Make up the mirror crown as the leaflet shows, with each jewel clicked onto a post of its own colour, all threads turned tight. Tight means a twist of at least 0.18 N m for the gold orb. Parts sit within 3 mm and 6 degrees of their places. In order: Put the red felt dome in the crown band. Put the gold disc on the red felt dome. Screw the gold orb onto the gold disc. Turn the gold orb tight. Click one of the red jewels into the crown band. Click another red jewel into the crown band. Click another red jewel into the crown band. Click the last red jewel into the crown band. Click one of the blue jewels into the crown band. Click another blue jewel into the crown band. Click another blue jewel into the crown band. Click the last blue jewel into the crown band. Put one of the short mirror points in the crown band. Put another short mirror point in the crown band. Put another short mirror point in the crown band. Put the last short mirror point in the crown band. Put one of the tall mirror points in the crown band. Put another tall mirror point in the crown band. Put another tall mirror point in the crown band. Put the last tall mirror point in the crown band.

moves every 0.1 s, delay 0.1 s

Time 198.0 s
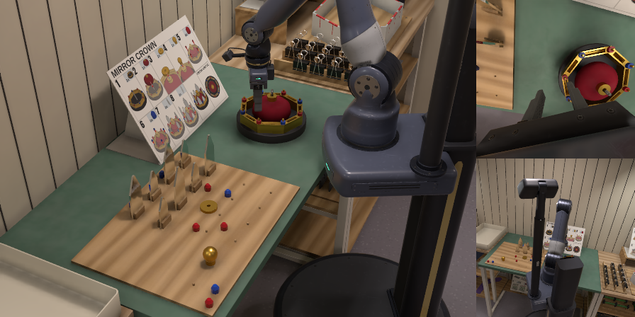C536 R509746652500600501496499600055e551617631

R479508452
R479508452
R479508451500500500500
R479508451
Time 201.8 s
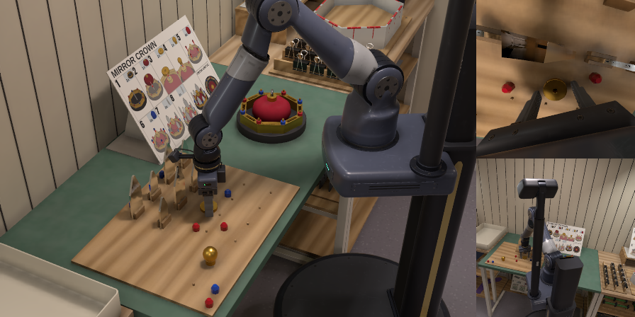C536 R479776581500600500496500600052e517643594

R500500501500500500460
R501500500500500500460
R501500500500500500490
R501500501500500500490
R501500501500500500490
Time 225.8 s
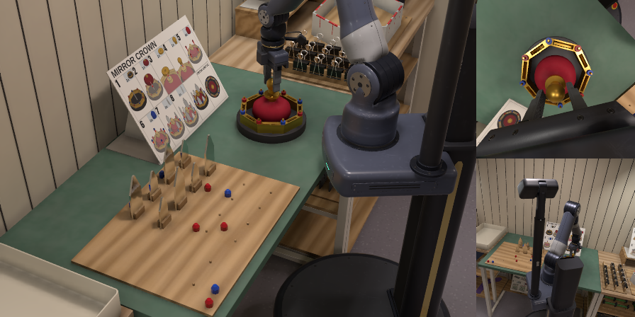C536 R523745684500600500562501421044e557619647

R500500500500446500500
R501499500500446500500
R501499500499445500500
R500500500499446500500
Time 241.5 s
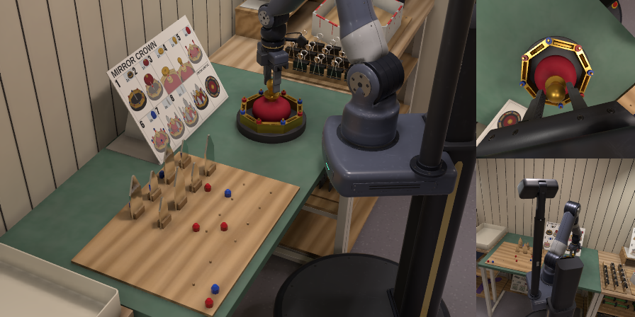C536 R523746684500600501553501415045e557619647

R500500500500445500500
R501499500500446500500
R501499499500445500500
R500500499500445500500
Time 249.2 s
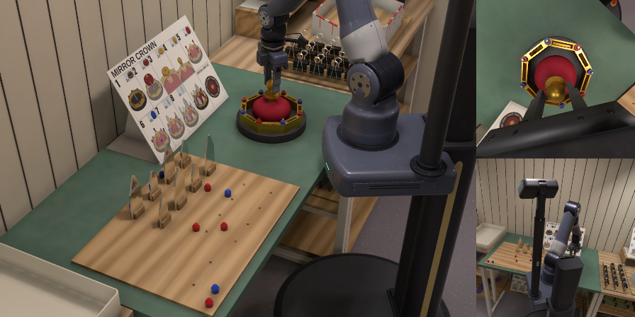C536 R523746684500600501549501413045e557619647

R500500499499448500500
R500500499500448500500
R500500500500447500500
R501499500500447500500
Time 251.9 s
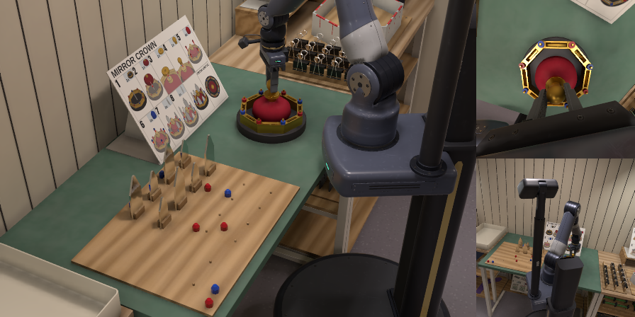C536 R523747684500600501476499597035e556619647

R501500500500532500500
R501500500500546500500
R501500500500550500500
R501500499500552500500
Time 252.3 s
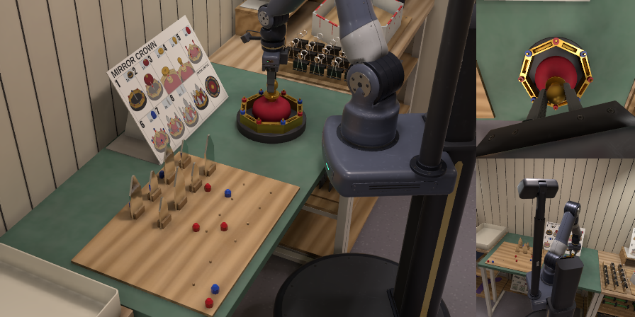C536 R523747684500600500525500597034e556619647

R501500499500552500500
R500499499500550500500
R500499499500551500500
R500499499500551500500
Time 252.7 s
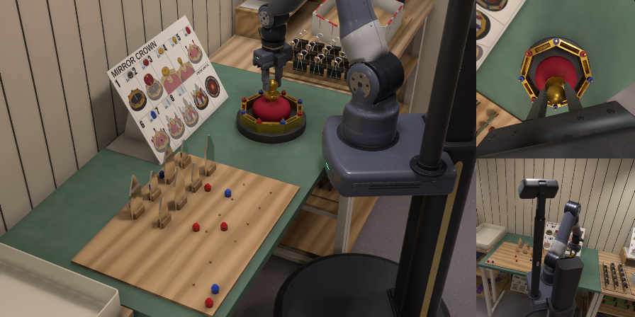C536 R524747685500600500591500542034e557619647

R500499498500550500500
R500499498500550500500
R499499498500552500500
R499499498500551500500
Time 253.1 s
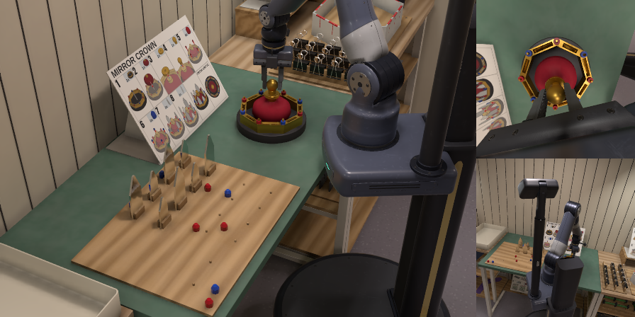C536 R524747685500600501595501468035e557619647

R499499499500552500500
R499499500500540500505
R499500500500521500500
hold
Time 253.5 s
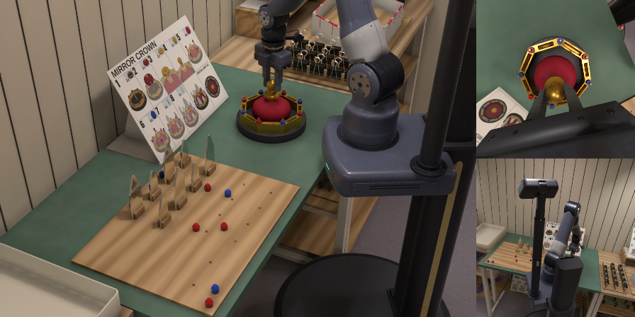C536 R524747684500600500565500424035e557619647

hold
hold
hold
R500500500500501500512
hold
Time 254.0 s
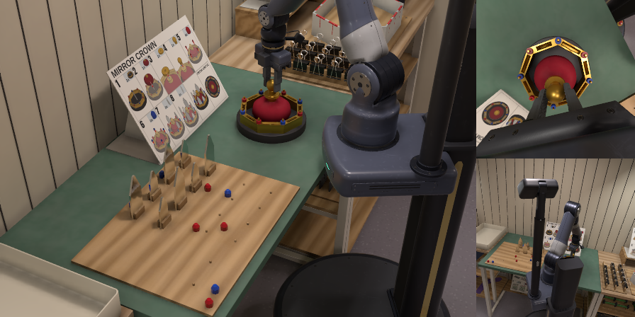C536 R524747684500600500563500422038e556619647

hold
R500499500
hold
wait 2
R500494500
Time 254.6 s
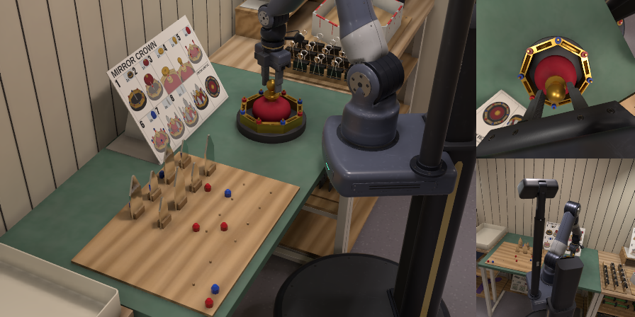C536 R523746684500600500563500422046e557619647

R500487499
R497479494
R494475488500498500500
R491479482500492500500
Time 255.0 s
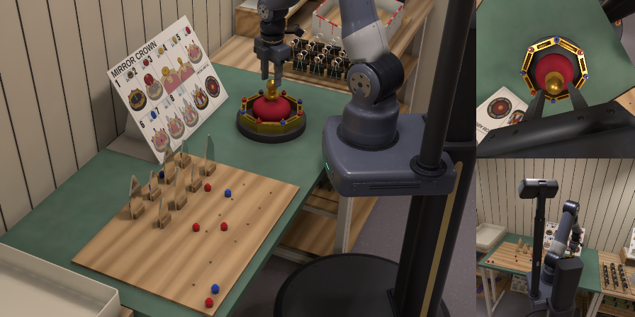C536 R522738682500600500564500423046e561616641

R488486477500487500488
R487493475500483500500
R487497475500481500500
R487499475499481500500
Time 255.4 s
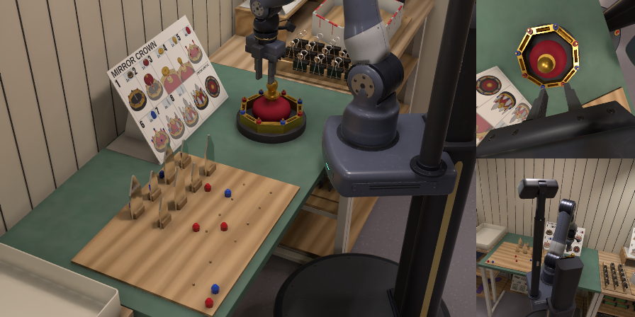C536 R516734671500600501581501441034e562614635

R487500475499482500500
R487500474500482500500
R486500474500481500500
R486500474499481500500
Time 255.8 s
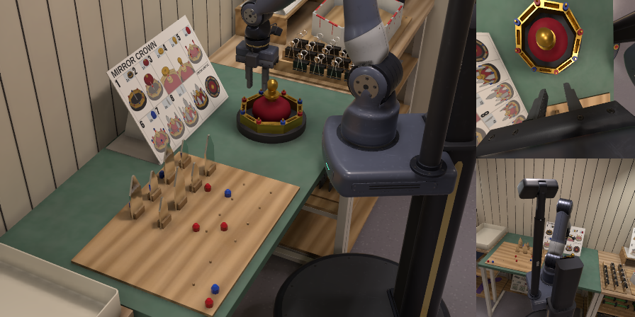C536 R511734661500600501593500463034e560614631

R486500474499482500500
R485500472500482501500
R485500471500481501500
R485500471499481500500
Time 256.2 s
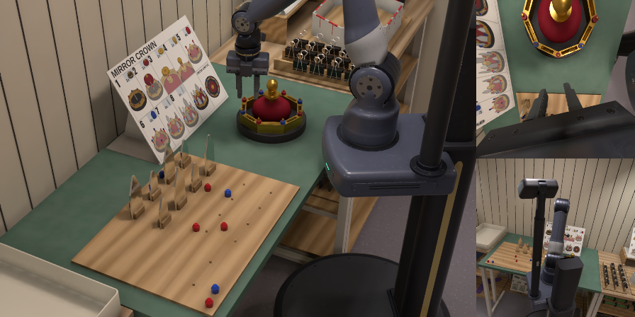C536 R504734649500600501600500490034e558614628

R484501471499481500500
R484502471499481500500
R485503471500482500500
R485506471500482500500
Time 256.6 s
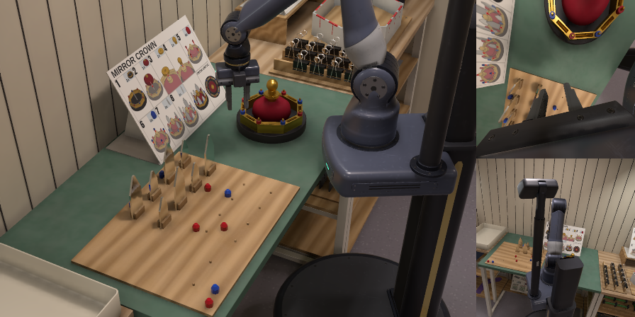C536 R497735636500600501598500520034e554615624

R485508472499481500500
R485510472499481500500
R485511472499481501500
R485514472499481501500
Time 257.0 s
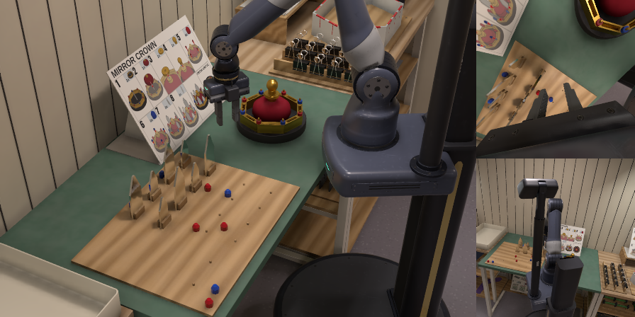C536 R489740622500600501587500550034e545618618

R486515473500482500500
R487516475500482500500
R487518475499481500500
R487520476499481500500
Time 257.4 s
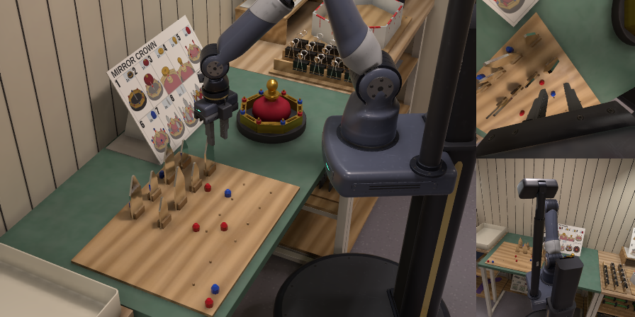C536 R482747610500600501569499572034e536623613

R488522478500483500500
R490526481500489501500
R492530485499494501500
R496526491
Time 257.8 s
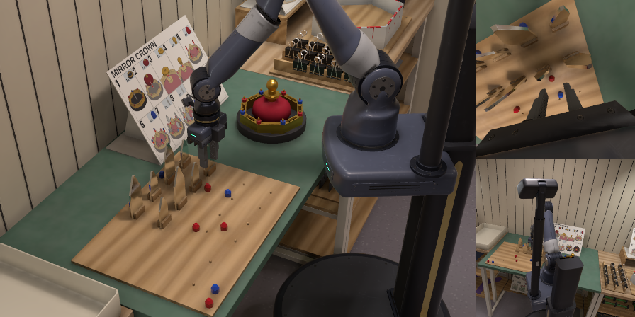C536 R478757602500600501555499583034e528629609

R498520496500500500500
R500514499
R501511501
R501506501
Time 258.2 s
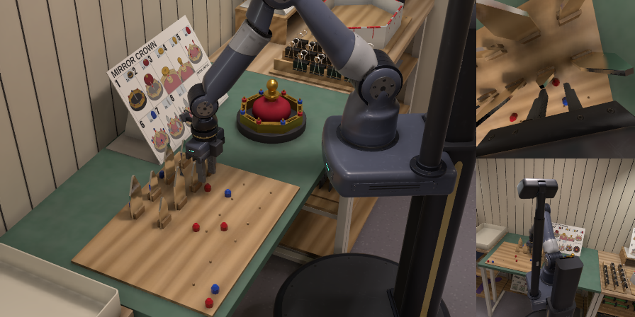C536 R477767600500600501554499584034e521636606

hold
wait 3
R501499501
R502499501
hold
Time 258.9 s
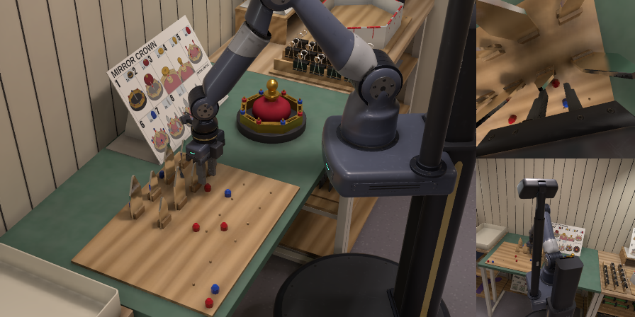C536 R477767600500600501554499584034e521636606

R501499501
hold
hold
R500503501500494500500
R500508501500489500500
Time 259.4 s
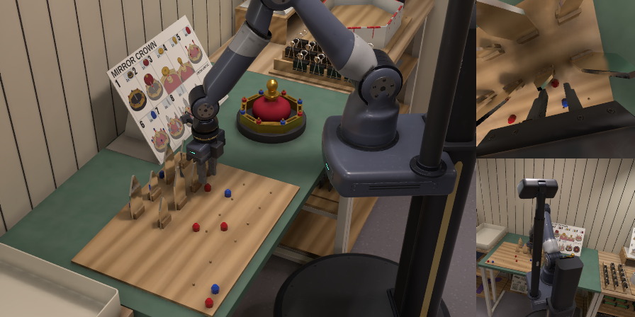C536 R477768600500600501551499586034e520636606

R500514501500492500500
R501517500
R501516500
R501511501
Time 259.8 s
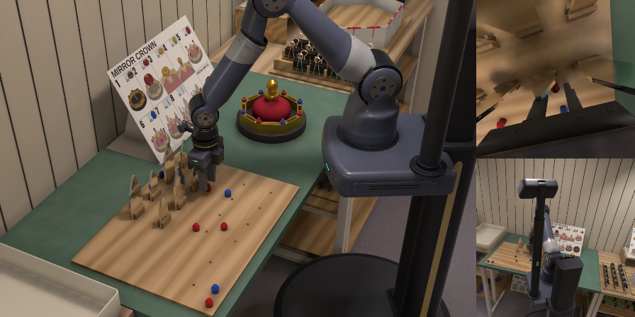C536 R477774600500600501545499589034e516641606

R501505501
hold
R501499500500500500466
hold
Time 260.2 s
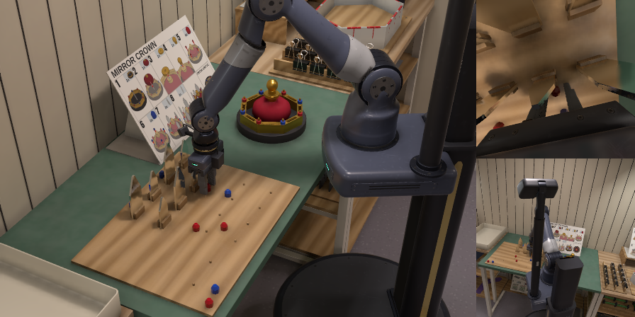C536 R477776600500600501545499589034e515642606

hold
hold
hold
hold
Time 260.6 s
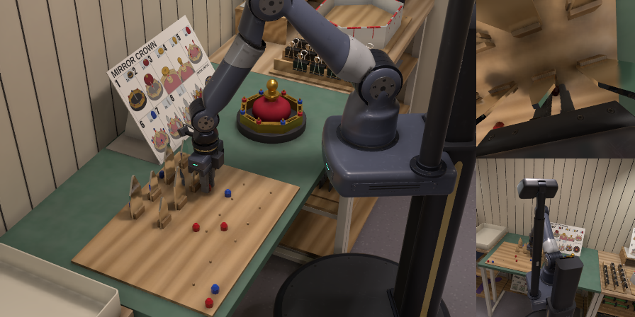C536 R477776600500600501545499589018e515642606

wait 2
R500495501
R500488501
R501476501
R501466501
R502458504
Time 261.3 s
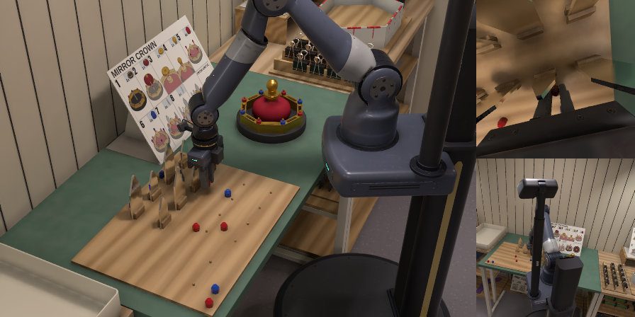C536 R477768600500600501545499589018e521635607

R503453509500501500500
R505454517500505500500
R507460524500510500500
R509467530500514500500
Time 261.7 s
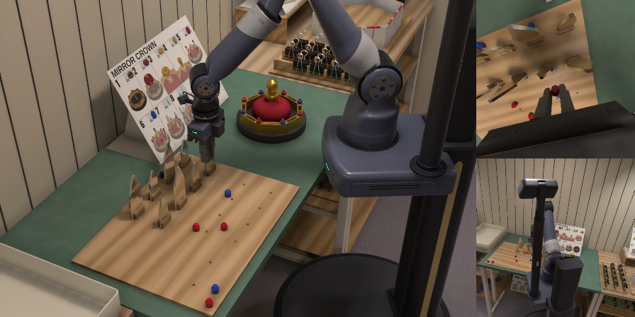C536 R478751604500600501548499588018e531626610

R510473534500517500500
R510478537500518500500
R511482540500518500500
R511486542500518500500
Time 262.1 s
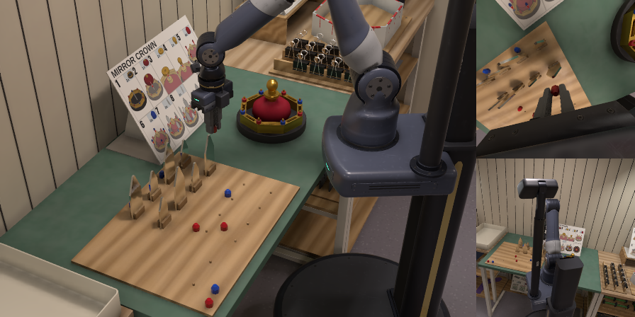C536 R482738619499600500568500574018e542620617

R511490542501518500500
R511495542501518499500
R512499543500518499500
R511504543500517500500
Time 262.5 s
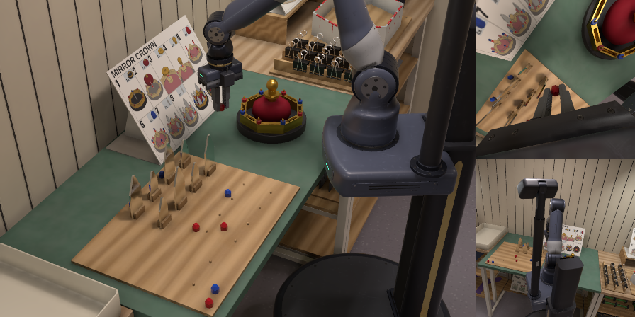C536 R487734637500600500586500552018e548617624

R511507542501517500500
R512509542501518500500
R511509541501518500500
R510508540501518500500
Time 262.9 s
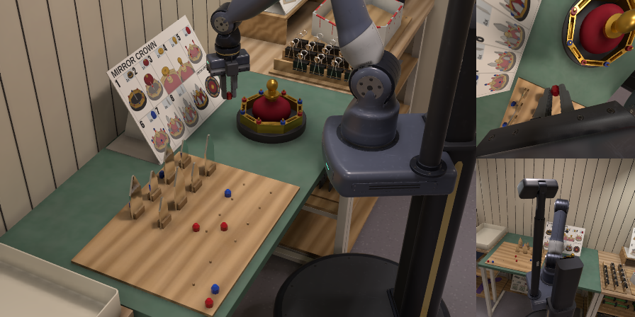C536 R493737658500600500597500523017e547619635

R510508538500517500500
R510508538500517500500
R510508537501518500500
R510509537501518500500
